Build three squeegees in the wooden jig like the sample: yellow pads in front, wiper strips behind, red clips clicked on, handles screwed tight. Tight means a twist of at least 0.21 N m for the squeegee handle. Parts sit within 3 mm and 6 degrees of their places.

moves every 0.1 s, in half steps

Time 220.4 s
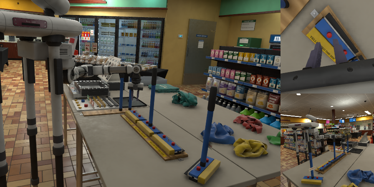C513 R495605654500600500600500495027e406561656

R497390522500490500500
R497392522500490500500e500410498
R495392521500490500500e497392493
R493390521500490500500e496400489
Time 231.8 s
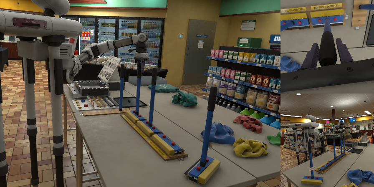C513 R502553639500600500439500579040e417523648

R500498500502378500500e489466490
R500500500500376500500
R500500500500376500500
R500500502502376500500
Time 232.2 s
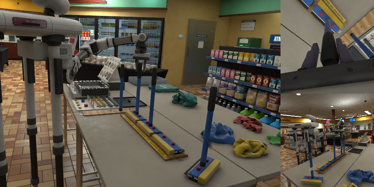C513 R502553639500600500400500505040e415516646

R500500500502378500500e495480491
R500500500502378500500e497490495
R500500500502376500500e500502500
R500500500502376500500e500502500
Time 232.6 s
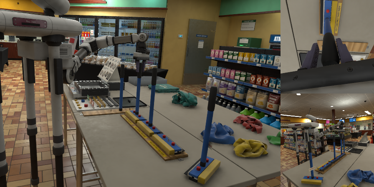C513 R502552639500600500432500427040e415514644

R500500500502376500500e498496498
R500500500502376500500e500500500
R500498500502376500500e500500500
R500500500500378500500e502506502
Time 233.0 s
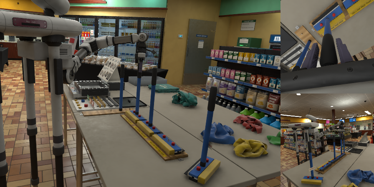C513 R502552639499600500512500401040e415514644

R500500500502378500500
R500500500502376500500e500502502
R500500500502376500500
R500502500502376500500e501510504
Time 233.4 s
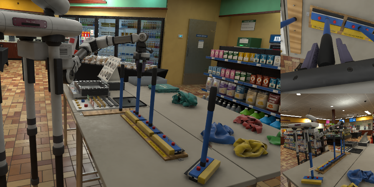C513 R502552639500600500583500445040e414513644

R500500500502376500500
R500500498502378500500e502506502
R500500500502378500500e500498500
R500500500502378500500e503508505
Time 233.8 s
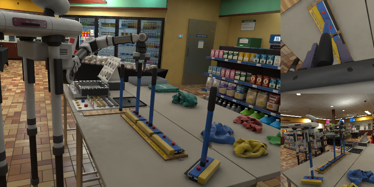C513 R502552639500600500596500527040e414514644

R500500502502384500493e500500500
R500500500500424500500
R500500500500468500500
R500500500
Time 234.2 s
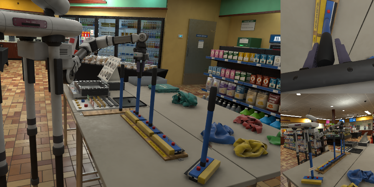C513 R502552639500600500567500574033e414513644

R500500500500500500493
hold
R500500500500500500493
hold
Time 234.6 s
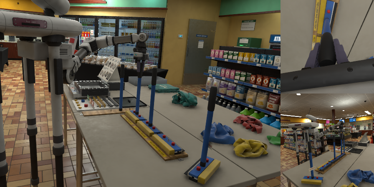C513 R502552639500600500567500574029e414513644

R500500500500508500500
R500500500498550500500
R500500500498594500500
R500500500498618500500
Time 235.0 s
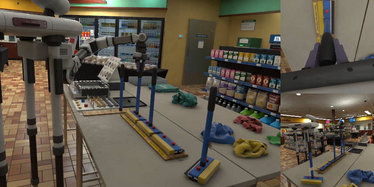C513 R502552639500600500587500549029e415516645

R500500500498624500500
R500500500498624500500e512536512
R500500500498624500500
R500502500498624500500
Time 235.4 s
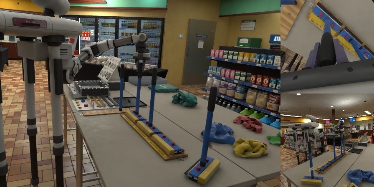C513 R502552639500600500594500465029e417522647

R500502500498626500500e502500500
R500502498498626500500
R500502498498624500500e502502500
R500502500498624500500e500498500
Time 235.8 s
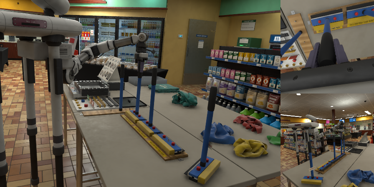C513 R501552639500600500533500406029e417523648

R502502500498624500500
R500502500498624500500e498498500
R502502498498624500500e500496498
R500502500498624500500
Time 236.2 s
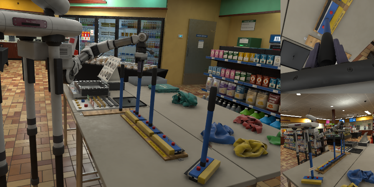C513 R501552639500600500449500414029e417523648

R500502498498626500500e498500500
R500502500498626500500
R500502500498624500500e500500500
R502502500498624500500e498494498
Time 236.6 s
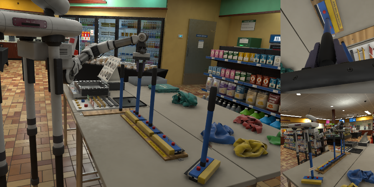C513 R501552639500600500401500484029e417524648

R502502500498624500500
R500502498498624500500e502502500
R500502498498624500500e498496500
R500502500498626500500
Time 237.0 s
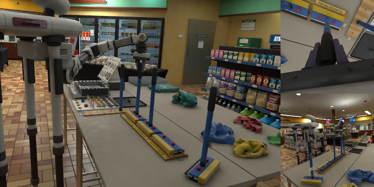C513 R502553639499600500424500565029e417523648

R502502500498618500500
R502502500498576500500
R500500500500530500500
R500500498500506500500
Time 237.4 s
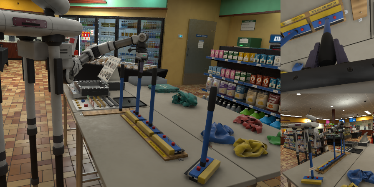C513 R502553639499600500470500596029e418525648

hold
hold
R500502500500500500511
hold
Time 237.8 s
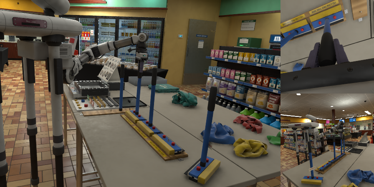C513 R502553639499600500471500596032e418525648

hold
hold
R500498500500492500500
R500498500500450500500
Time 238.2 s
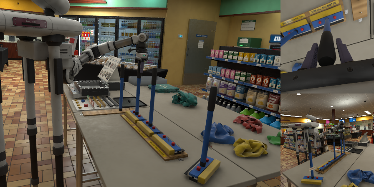C513 R502553639499600500466500594040e418525648

R500498500502406500500
R500498500502382500500
R500500500502376500500
R500500502502376500500
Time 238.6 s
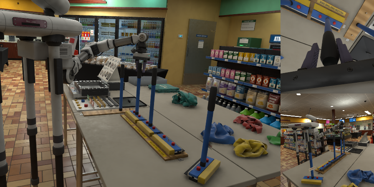C513 R502553639499600500408500540040e417521647

R500500502502376500500e488466488
R500498500502376500500
R500500500502376500500
R500500500502376500500e495488495
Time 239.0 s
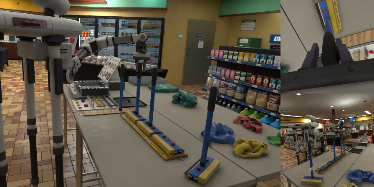C513 R502553639499600500410499456040e415514645

R500500500502376500500
R500500500502376500500e500504502
R500500500502374500500
R500500498500376500500e499510504
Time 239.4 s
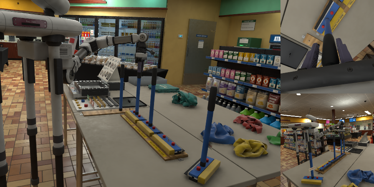C513 R502553639499600500477500403040e415514644

R500500500502376500500e498502502
R500500500502376500500e500502502
R500500502502376500500e498498500
R500500500502376500500e500502500
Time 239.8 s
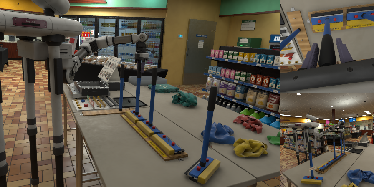C513 R502553639500600499559500420040e415514644

R500500500502376500500e500502500
R500500500502376500500e498494498
R500500500502376500500e498502502
R500500500502374502500e500500500
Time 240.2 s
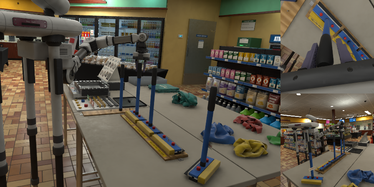C513 R502552639500600500600500494040e414514644

R500500500502374502500e504506503
R500500500502376500500
R500500498502384500493
R498500500502424500500
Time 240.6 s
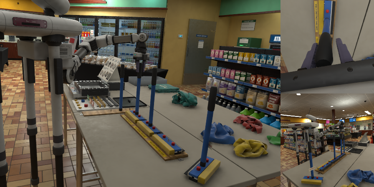C513 R502553639500600500572500570040e414512644

hold
R500500500500494500500
R502500500498500500493
hold
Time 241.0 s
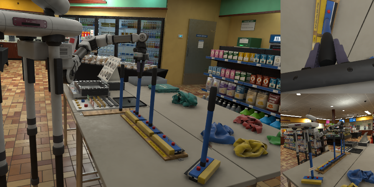C513 R502553639500600500568501574030e414511643

R500500500500502500493
R500500500500500500500
R500500500500508500493
R500500500500548500500
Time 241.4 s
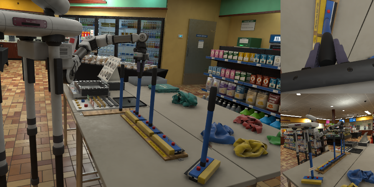C513 R502553639500600500571500570029e414511643

R500500500498594500500
R500500500498618500500e510538516
R500500500498624500500
R500500500498624500500
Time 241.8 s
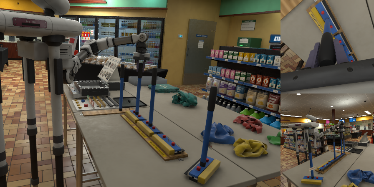C513 R502553639499600500600501496029e415517646

R500500500498624500500
R500500498498624500500
R500500500498626500500
R500500500498626500500e501514504
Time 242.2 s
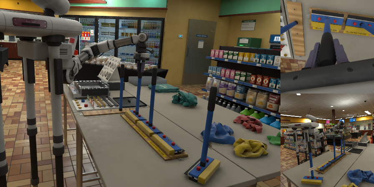C513 R502553639499600500561500421029e417522647

R500502500498624500500e500504502
R500502500498624500500
R500500500498624500500e498498500
R502502500498624500500
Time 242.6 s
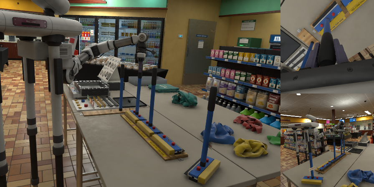C513 R502553639499600500479500402029e417523648

R500502498498624500500e500500500
R500500498498626500500e498494498
R500502500498626500500
R500502500498624500500e500502500
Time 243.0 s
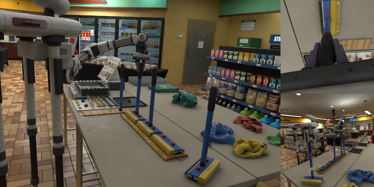C513 R501553639500600500411500454029e417523648

R502502500498624500500e500494498
R502502500498624500500
R500502500498624500500e498498500
R500502500498624500500
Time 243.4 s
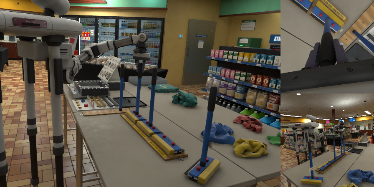C513 R502553639500600500407500538029e417523648

R500502500498624500500e502506502
R502500498498626500500e500494498
R500500498498618500500
R500500498500576500500
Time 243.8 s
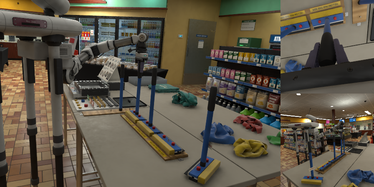C513 R502553639500600500466500594029e417523648

R500500500500532500500
hold
R500500500500500500500
R500500500500498500511
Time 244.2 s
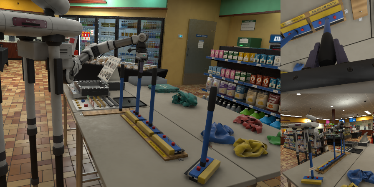C513 R502553639500600500471500596029e418524648

hold
hold
hold
R500500500500492500500
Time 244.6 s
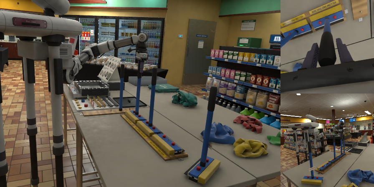C513 R502553639500600500470500596040e418524648

R500500500502452500500
R500498500502408500500
R500498500502382500500e487468490
R500498500502376500500
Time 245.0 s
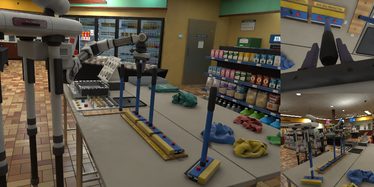C513 R502553639499600500419500559040e416520647

R500500500502374500500
R500500500500374500500
R500500500500376500500
R500500500502376500500e497490495
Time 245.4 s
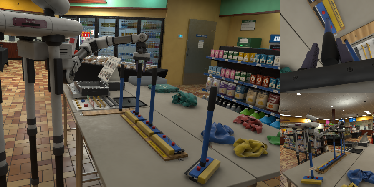C513 R502553639499600500403499476041e415514645

R500500500502376500500
R500500500502376500500e500504502
R500498500502374500500e500500500
R500500500502374500500e501508504
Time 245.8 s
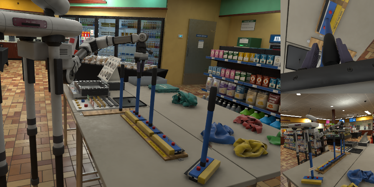C513 R502552639500600500457500410040e415514644

R500500500502376500500
R500500500502376500500e500502502
R500500500502376500500
R500500500502376500500e502508502
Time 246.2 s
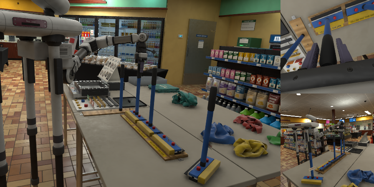C513 R502553639500600500541500409040e414513644

R500500500502376500500
R500500500500374500500e502504502
R500500500502374500500e500498500
R500502500502376500500e501508504
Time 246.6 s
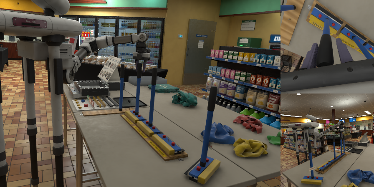C513 R502553639500600500596500474041e414514644

R500500500502376502500e502502500
R500500500502376500500e500496498
R500500500502376500500e500498498
R500500500502384500493
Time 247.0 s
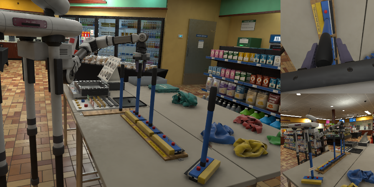C513 R502553639500600500583500556040e414514644

R500500500500424500500
R500500500500468500500
hold
R500500500500500500493
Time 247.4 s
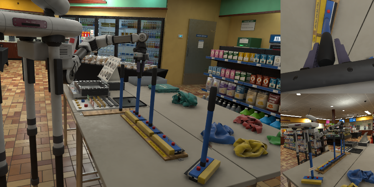C513 R502553639500600500567500574030e414512643

R500500500500500500493
R500500500500500500493
hold
R500500500500508500493
R500500500500548500500
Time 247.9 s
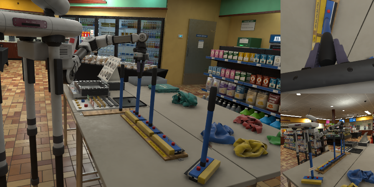C513 R502553639500600500568500573030e414512643

R500500500500594500500
R500500500498620500500e512536516
R500500500498624500500
R500500500498624500500
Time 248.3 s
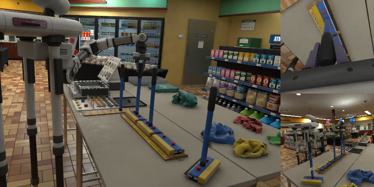C513 R502553639500600500600500508030e416518646

R500500500498624500500
R500500500498624500500
R500500498498624500500
R500500500498624500500e504504501
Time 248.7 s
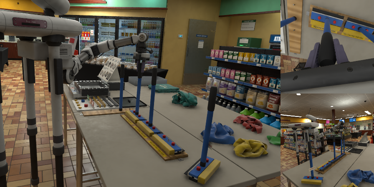C513 R502553639499600500571500429030e417523648

R500500500498626500500
R500502500498624498500e498502502
R500500498498624498500e498496500
R502500500498624500500
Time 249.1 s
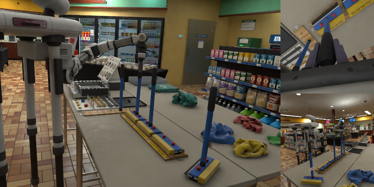C513 R501553639499600500491500400030e417523648

R502500500498626500500e498496498
R500502500498626500500
R500502500498624498500e500504502
R500500498498624500500e498496500
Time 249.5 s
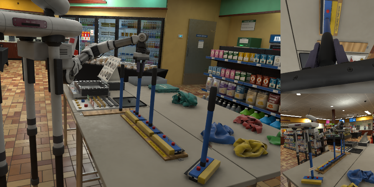C513 R501553639499600500418499443030e417524648

R502502500498624500500
R500502498498624500500e498500500
R500502500498624500500e496498499
R500502500498626500500
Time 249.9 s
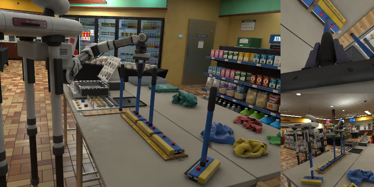C513 R502553639500600500404500526030e417523648

R500500500498626500500e500500500
R502500500498624500500e498494498
R500500498498616500500
R500500498498576500500
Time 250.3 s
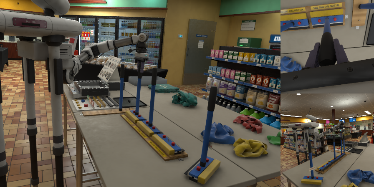C513 R502553639500600500457500590030e417523648

R500500500500532500500
hold
hold
R500500500500500500511
hold
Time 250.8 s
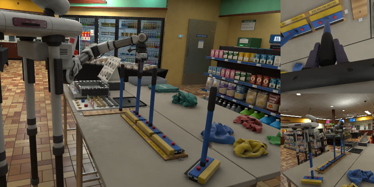C513 R502553639500600500470500595030e418524648

hold
hold
hold
hold
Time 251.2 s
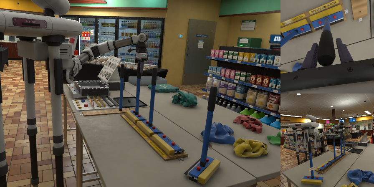C513 R502553639500600500470500595041e418524648

R500500500500492500500
R500500500500452500500
R500498500502406500500
R500498500502380500500
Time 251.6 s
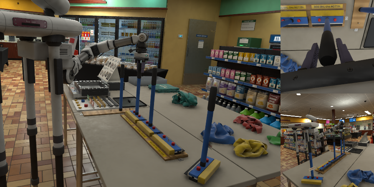C513 R502553639500600500433500574041e417523647

R500498500502376500500
R500500500500376500500
R500498500500376500500e490464486
R500500500502376500500
